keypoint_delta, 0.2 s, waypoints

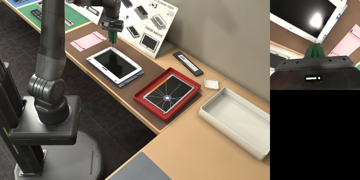R -80 819 1167, 0 100 -1, -98 0 20, 17. Base. Camera 900, 4 72 69, 100 -5 0

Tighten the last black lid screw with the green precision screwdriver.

R498483488484499510517499490 B500500500
